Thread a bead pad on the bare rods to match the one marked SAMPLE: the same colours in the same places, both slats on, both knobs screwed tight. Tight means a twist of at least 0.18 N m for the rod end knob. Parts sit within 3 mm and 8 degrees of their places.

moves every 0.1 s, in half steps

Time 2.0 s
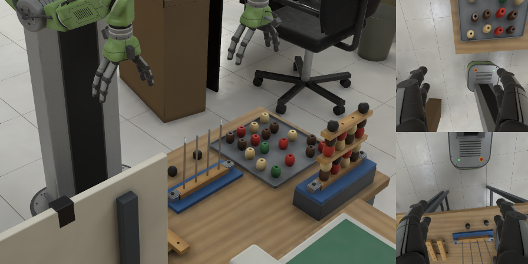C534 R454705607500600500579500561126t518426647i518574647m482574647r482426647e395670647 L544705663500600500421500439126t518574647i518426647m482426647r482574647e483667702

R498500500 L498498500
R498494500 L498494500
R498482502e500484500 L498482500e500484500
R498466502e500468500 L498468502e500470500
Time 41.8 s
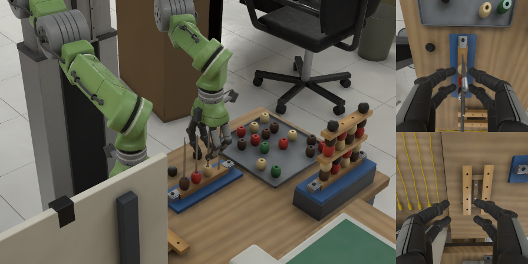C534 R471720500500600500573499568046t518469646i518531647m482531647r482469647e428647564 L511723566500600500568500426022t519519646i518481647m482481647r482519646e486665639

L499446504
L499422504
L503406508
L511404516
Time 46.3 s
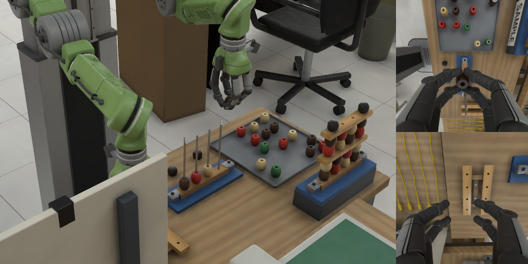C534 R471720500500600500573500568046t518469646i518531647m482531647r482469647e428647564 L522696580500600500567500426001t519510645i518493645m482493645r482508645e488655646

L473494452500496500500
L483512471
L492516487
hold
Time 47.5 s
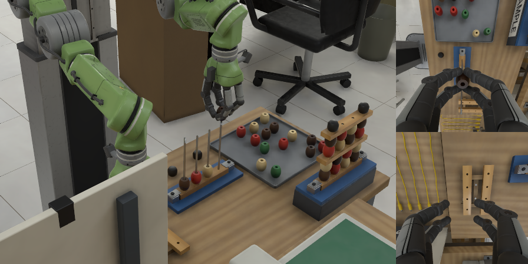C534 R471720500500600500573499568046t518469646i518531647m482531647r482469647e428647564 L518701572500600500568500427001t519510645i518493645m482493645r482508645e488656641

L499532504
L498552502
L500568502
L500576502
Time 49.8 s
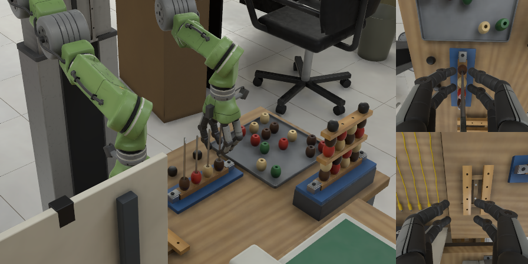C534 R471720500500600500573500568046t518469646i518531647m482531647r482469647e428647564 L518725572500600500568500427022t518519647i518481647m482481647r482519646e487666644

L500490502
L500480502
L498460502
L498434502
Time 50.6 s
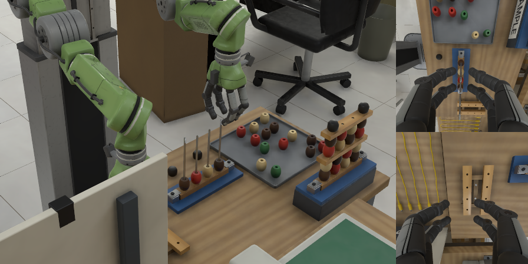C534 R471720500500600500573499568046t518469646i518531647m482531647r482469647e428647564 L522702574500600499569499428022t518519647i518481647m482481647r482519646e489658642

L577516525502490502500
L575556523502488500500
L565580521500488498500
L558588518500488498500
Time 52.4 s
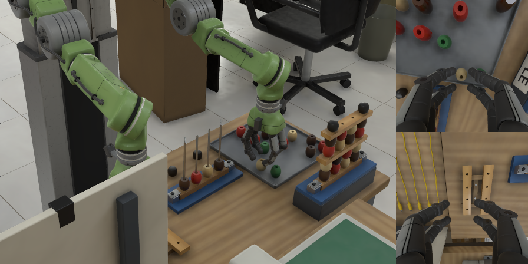C534 R471720500500600500573500568046t518469646i518531647m482531647r482469647e428647564 L547740581500600500580500440021t518518647i518482647m482482647r482518647e499667640

L498530500t500495500m500505500
L500524502t500495500i500506500m500505500r500495500
L498514502t500495500i500505500m500505500r500495500
Lt500499499i500502499m500502499r500499499
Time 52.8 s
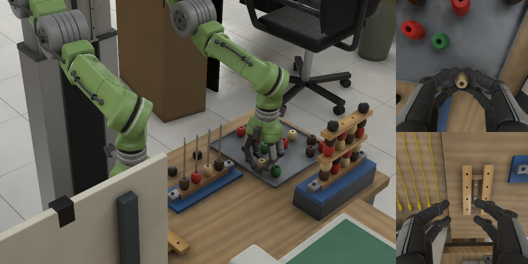C534 R471720500500600500573500568046t518469646i518531647m482531647r482469647e428647564 L547745581500600500580500440007t518511647i518489647m482488647r482512647e499668640

Lt500497499i500505498m500505498r500495498
Lt500499500i500501500m500502500r500498500
L500498502t500498499i500504499m500503499r500497499
L500496502t500498499
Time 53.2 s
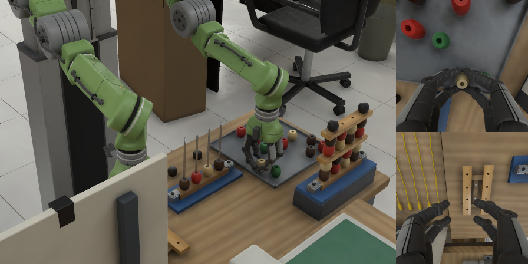C534 R471720500500600500573500568046t518469646i518531647m482531647r482469647e428647564 L547745581500600500580500440002t518510646i518491646m482491646r482510646e499668640

L500486502m500503499r500498499
L498470502
L496444501t500499500
L489422498500502500500
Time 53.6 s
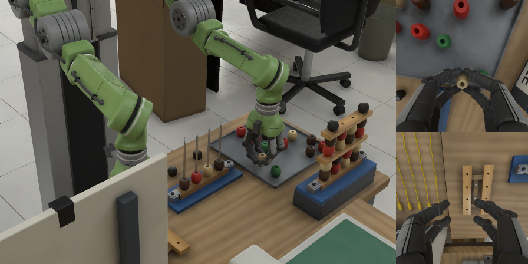C534 R471720500500600500573500568046t518469646i518531647m482531647r482469647e428647564 L547739581501600500580500440000t518509645i518493646m482492645r482509645e498667641

L476408488500504502500
L462402480500506502500r500498500
L453402474500506502500
L449406472500506502500
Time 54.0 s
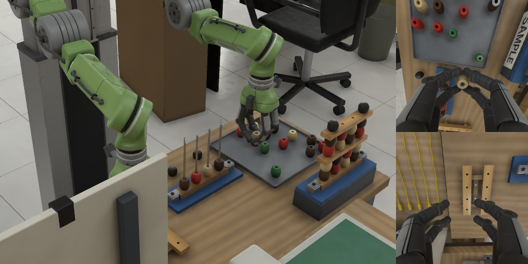C534 R471720500500600500573500568046t518469646i518531647m482531647r482469647e428647564 L540719577500600499578499437000t518509646i518493646m482493645r482509646e495662641

L448406470502508502500i500502499
L446408471502508502500
L435420465500508502500
L422436459500508502500
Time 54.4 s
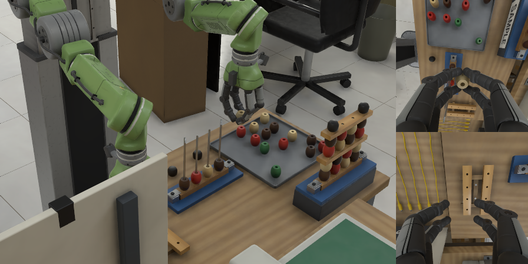C534 R471720500500600500573500568046t518469646i518531647m482531647r482469647e428647564 L528700570501600499574499433000t518509646i518493645m482493645r482508646e493655637

L413458452502508502500
L408478449500508502500
L408494449500506502500
L415500454500506502500
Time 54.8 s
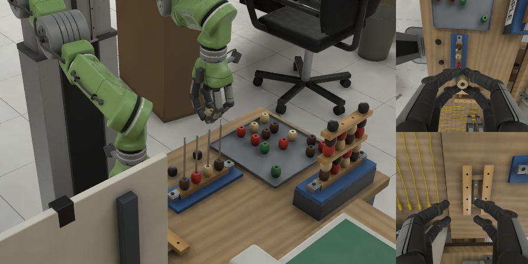C534 R471720500500600500573500568046t518469646i518531647m482531647r482469647e428647564 L509694559500600500570500429000t518509646i518493645m482493645r482508646e488650631

L428506462
L446512471498504500500
L467514485
L485514496
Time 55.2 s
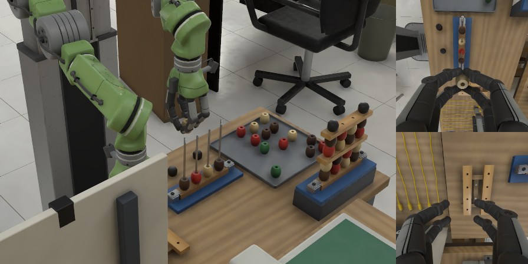C534 R471720500500600500573499568046t518469646i518531647m482531647r482469647e428647564 L497697552500600500568500427000t518509646i518493645m482493645r482508646e484650627

L496508501
hold
hold
hold
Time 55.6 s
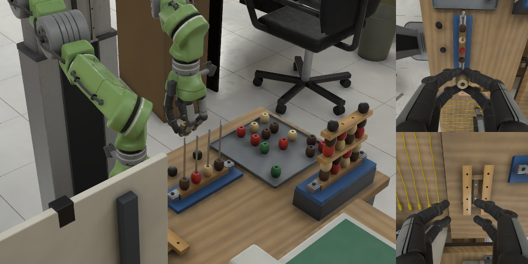C534 R471720500500600500573499568046t518469646i518531647m482531647r482469647e428647564 L496698552500600500568500427000t518509646i518493645m482493645r482508646e484650627

L501502504
L501506504
L501512504
L501516504
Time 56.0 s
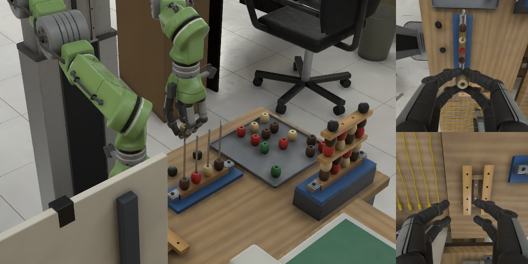C534 R471720500500600500573499568046t518469646i518531647m482531647r482469647e428647564 L496700552500600500568500427000t518509646i518493645m482493645r482508646e484651627

L501524504
L498534502
L498550502
L501568504
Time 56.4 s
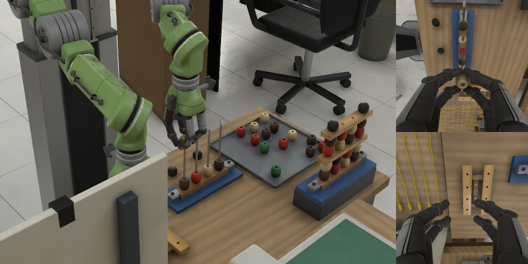C534 R471720500500600500573499568046t518469646i518531647m482531647r482469647e428647564 L496709552500600500568500427000t518509646i518493645m482493645r482508646e484654628

L501576504
L501576504
L500560502
L498542502
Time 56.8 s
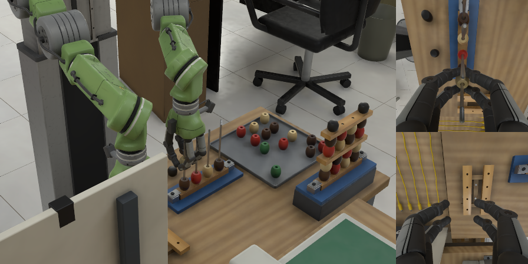C534 R471720500500600500573499568046t518469646i518531647m482531647r482469647e428647564 L496724552500600500568500427000t518509646i518493645m482493645r482508646e484659628

L499520504t500499500
hold
L500498502
hold
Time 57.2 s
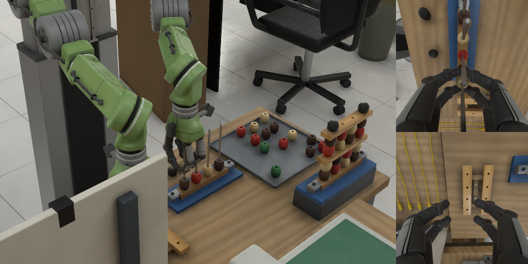C534 R471720500500600500573499568046t518469646i518531647m482531647r482469647e428647564 L496726552500600500568500427000t519508646i518493645m482493645r482508646e483660629

hold
Lt500502500i500498500m500498500r500501500
Lt500507501i500492501m500493501r500507501
Lt500510501i500489501m500489501r500510501
Li500490501m500490501r500509501
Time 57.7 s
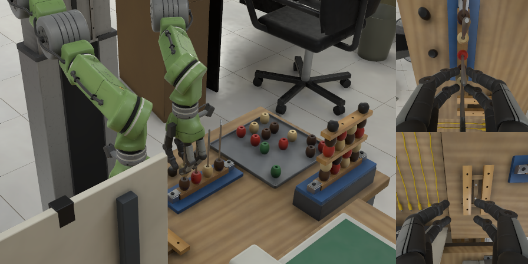C534 R471720500500600500573499568046t518469646i518531647m482531647r482469647e428647564 L496726552500600500568500427012t519515647i518487646m482487646r482514646e483660628

Lt500504500
hold
hold
hold
L500496502
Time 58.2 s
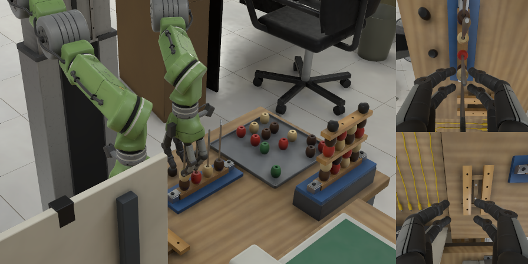C534 R471720500500600500573499568046t518469646i518531647m482531647r482469647e428647564 L496726552500600500568500427022t519519647i518481647m482481647r482519647e483660628

L500494502
L501484504
L499472504
L498448502
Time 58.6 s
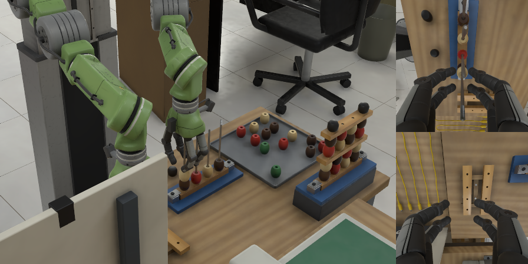C534 R471720500500600500573499568046t518469646i518531647m482531647r482469647e428647564 L496721552500600500568500427022t519519647i518481647m482481647r482519647e483660629

L500424502
L503406506
L512404510
L543430525
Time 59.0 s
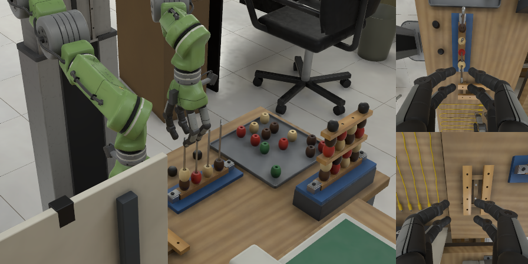C534 R471720500500600501573499568046t518469646i518531647m482531647r482469647e428647564 L498702553500600499568499427022t519519647i518481647m482481647r482519647e484654629

L574462542
L592486551502500502500
L594496553
L594504553
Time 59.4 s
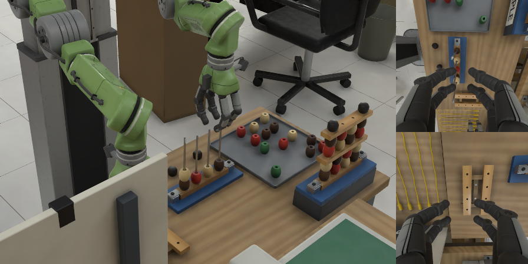C534 R471720500500600501573499568046t518469646i518531647m482531647r482469647e428647564 L518699563499600499568500427022t519519647i518481647m482481647r482519647e489653633

L592512553
L590524551
L586530550
L585538548
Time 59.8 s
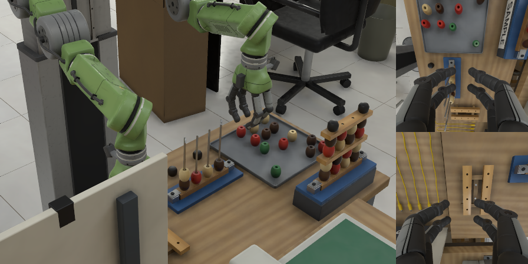C534 R471720500500600500573499568046t518469646i518531647m482531647r482469647e428647564 L537705574499600500568501427022t519519647i518481647m482481647r482519647e495655637

L585544546
L583548546
L583548546
L583546546
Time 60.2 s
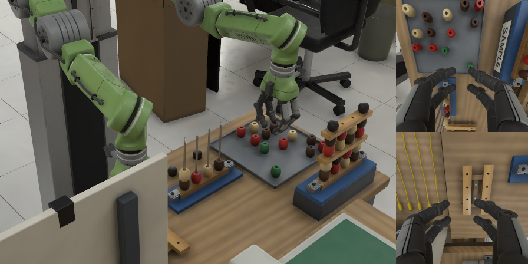C534 R471720500500600500573500568046t518469646i518531647m482531647r482469647e428647564 L555716583499600500568501427022t519519647i518481647m482481647r482519647e502659639

L581546547
L581546547
L581546545
L576546542
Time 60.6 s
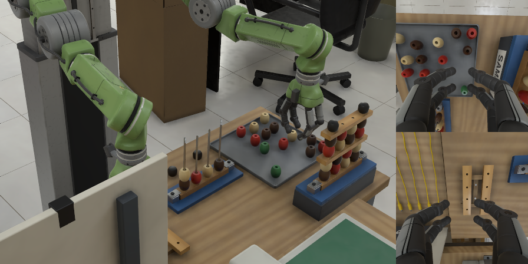C534 R471720500500600500573500568046t518469646i518531647m482531647r482469647e428647564 L573726593498600500568501427022t519519647i518481647m482481647r482519647e511660640

L567548537
L547548526
L525546516
L509534507
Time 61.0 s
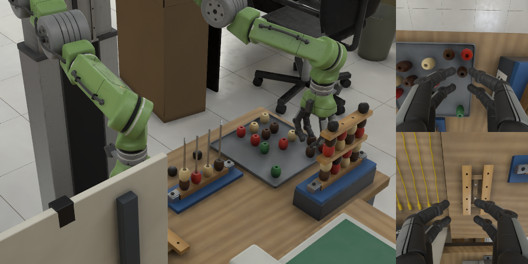C534 R471720500500600500573500568046t518469646i518531647m482531647r482469647e428647564 L582736598499600500568501427022t519519647i518481647m482481647r482519647e519659639

L500522500
L496510499
hold
L498498500
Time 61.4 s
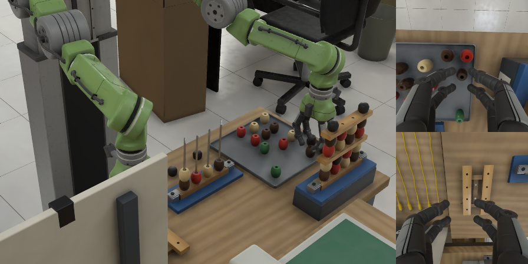C534 R471720500500600500573500568046t518469646i518531647m482531647r482469647e428647564 L582738597500600500568500427022t519519647i518481647m482481647r482519647e519660639

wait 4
L496498501
hold
L498498500
hold
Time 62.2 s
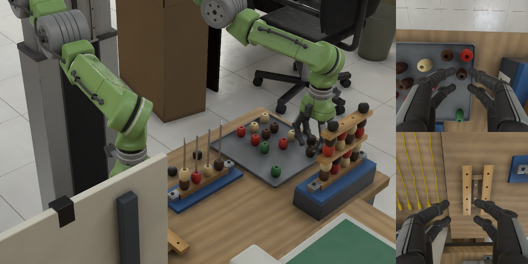C534 R471720500500600500573500568046t518469646i518531647m482531647r482469647e428647564 L582738597500600500568500427022t519519647i518481647m482481647r482519647e519660639

hold
L498514500t500495500i500505500m500505500r500494500
L496528501
L496530501t500495500i500505500m500505500r500494500
